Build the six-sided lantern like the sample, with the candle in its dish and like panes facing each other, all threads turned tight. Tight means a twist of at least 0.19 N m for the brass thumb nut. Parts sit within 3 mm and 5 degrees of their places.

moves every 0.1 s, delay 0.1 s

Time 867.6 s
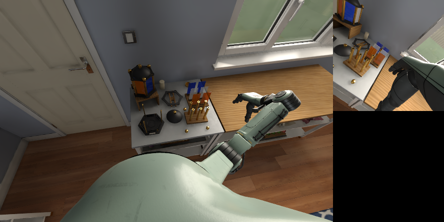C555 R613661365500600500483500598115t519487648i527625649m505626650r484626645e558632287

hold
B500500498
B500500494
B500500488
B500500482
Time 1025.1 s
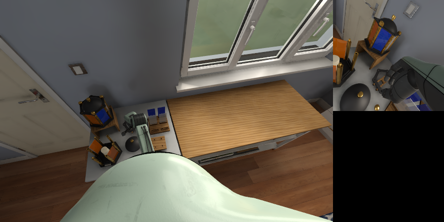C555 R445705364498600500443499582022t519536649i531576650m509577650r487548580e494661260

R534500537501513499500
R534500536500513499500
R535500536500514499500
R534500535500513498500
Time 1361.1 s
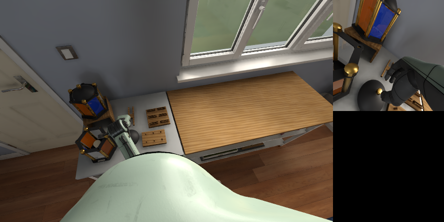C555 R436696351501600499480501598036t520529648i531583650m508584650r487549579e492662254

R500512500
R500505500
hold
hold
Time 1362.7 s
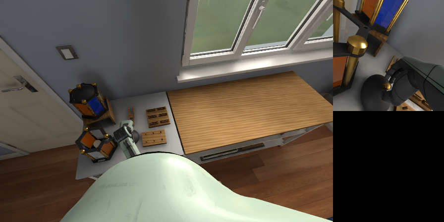C555 R436710351501600500479500598030t520532648i531581650m508580650r487549579e494662251

Rt500503500i500496500m500495500
Rt500503500m500495500
Rt500503500i500496500m500495500
Rt499503500i500496500m500495500
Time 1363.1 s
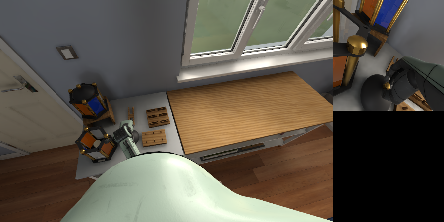C555 R436710351501600500479500598022t520535648i531577650m508575650r487549579e494662251

Rt499504500i500496500m500495500
Rt500499500i500496500m500495500
Rt500498500i500496500m500495500
Ri500496500m500500499
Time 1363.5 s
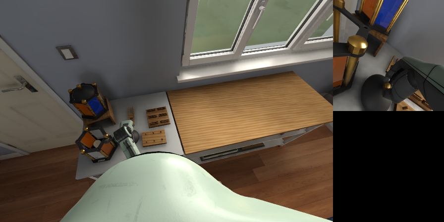C555 R436710351501600500479500598017t520536649i531572650m508570650r487549579e494662251

Ri500496500
R500500500i500496500m500502500
Rt500504500i500499500m500498500
Rt501508498i499498499m500496499r500500498
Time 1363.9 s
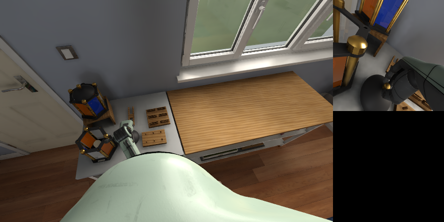C555 R436710351501600500479500598017t519534649i531569650m508571650r487549579e494662251

R500499500i499499499r500500496
R500495500i499498499
R499489501t500507499i499496499m500497499r500500496
R496479503t500507498i499495498r500500497
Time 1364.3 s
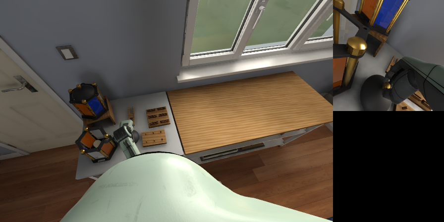C555 R436709351501600500479500598014t520536648i530570650m508569649r487549576e494662251

R493470504t500509498m500496498r500500497
R489461507t501510498i499494498m500495498r500501497
R485455510t501511497r500501497
R483453511r500501497
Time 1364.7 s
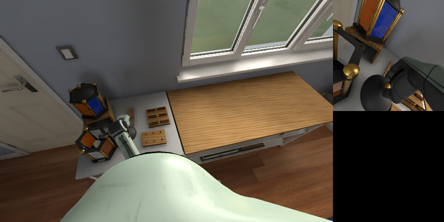C555 R433695354501600500479500598013t519537648i530569650m508568649r487549572e491662256

R483453511r500501497
R483454511m499494497
R483455510
R479460506r500501499
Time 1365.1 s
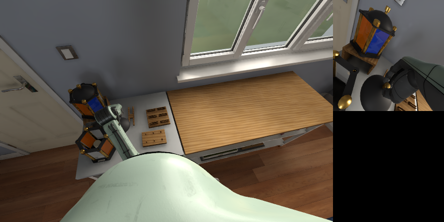C555 R425675359501600500479500598013t520537648i530569650m508568649r487550568e482658267

R474466500
R468475491
R462482482
R462488473
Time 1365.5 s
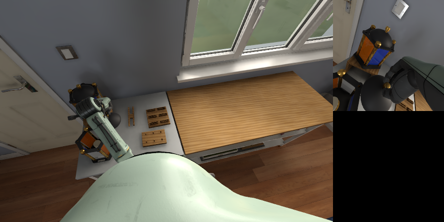C555 R410661356501600500479500598012t520537648i530569650m508568649r487551568e469653276

R465492467
R469496463
R474498461
R480501466
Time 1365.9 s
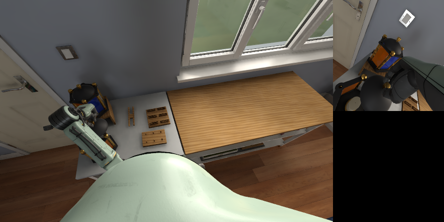C555 R396659340501600500479500598012t520537648i530569650m508568649r487551568e463652270

R484503474
R490508485
R496513493
R499512497
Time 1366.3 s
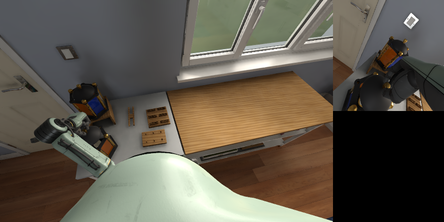C555 R391661333501600500479500598012t520537648i530569650m508568649r487551568e462653267

R500507499
R500502500
hold
hold
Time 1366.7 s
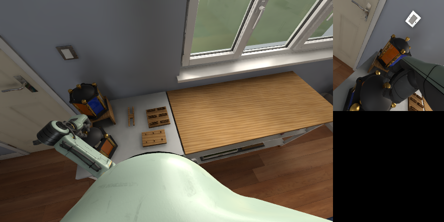C555 R391664332501600500479500598012t520537648i530569650m508568649r487551568e463654266

Rt499510497m500496498
R501501500501500501500
R501503499
R501504499501500501500
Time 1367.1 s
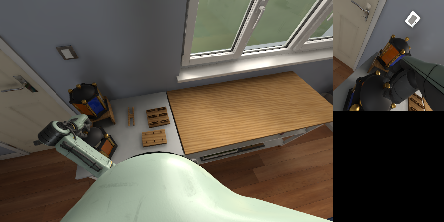C555 R391665332500600501479499598012t519537648i530569650m508568649r487551568e464654265

R500504499
R500505500501500500500
R500505500
R501505500
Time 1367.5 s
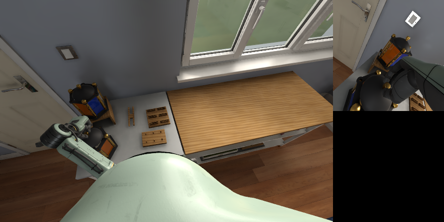C555 R391667332500600502479498598012t519537648i530569650m508568649r487551568e465655264

R501504500
R500504500
R500504500
R500503500
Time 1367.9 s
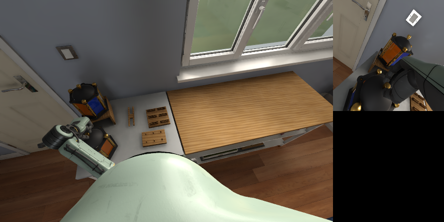C555 R391670332500600502479498598012t519537648i530569650m508568649r487551568e466655263

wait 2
Rt501506499i499496499m500497499
Rt500501500i500499500m500499500
Rt500499500i500501500m500501500
hold
Rt500499500i500501500m500501500
R500501500i500501500m500502500
Rt500496500i500505500m500505500
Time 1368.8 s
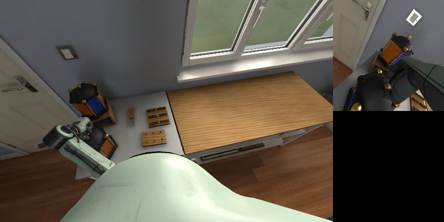C555 R391670332500600502479498598016t518535648i531571650m508569649r487551568e467655263

Rt501492500i500511500m500512500r500498505
Rt501491500i500512500m500512501r500499506
Rt501495500r500499507
Rt500499500r500499507
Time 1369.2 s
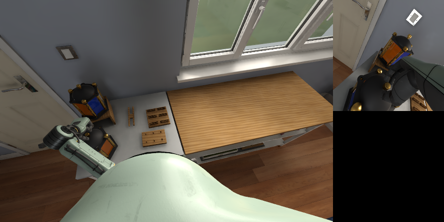C555 R391670332500600502479498598035t519527648i531582650m508581650r487550572e467655263

Rt500502500
R500498500r500499504
R500493500
R501486499
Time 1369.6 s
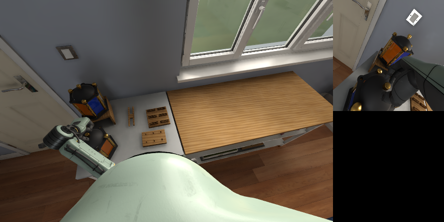C555 R391670332500600502479498598036t519528648i531584650m508583650r487549578e466655263

R503478498
R506473494
R512471488m501501500
R518472483
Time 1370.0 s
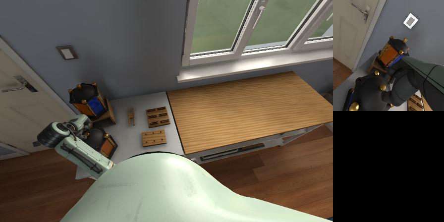C555 R393660330499600502479498598036t519528648i531584650m508583650r487548579e464654264

R520473482
R517478483
R512485488
R507492494
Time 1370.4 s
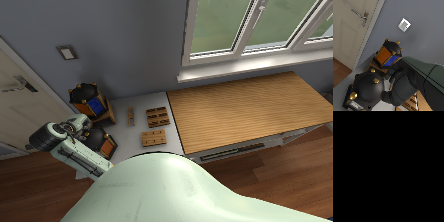C555 R400650323499600503479497598036t519528648i531584650m509584650r487548579e464654264

R503497498
hold
R500500500
hold
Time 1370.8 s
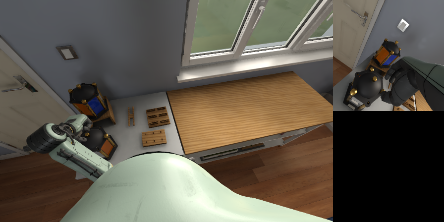C555 R402648322499600502479498598036t519528648i531584650m509584650r487548579e464654263

hold
hold
hold
hold
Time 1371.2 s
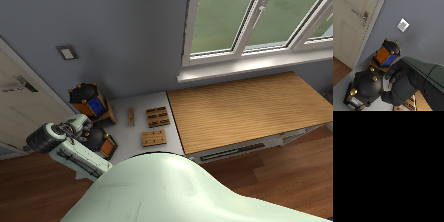C555 R402648322500600502479498598036t519528648i531584650m509584650r487548579e464654263

hold
hold
hold
hold
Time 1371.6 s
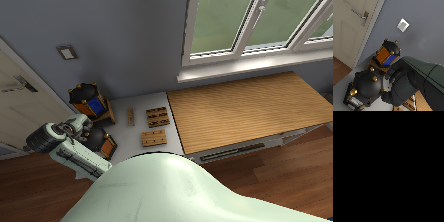C555 R402648322500600502479498598036t519528648i531584650m509584650r487548579e464654263

done
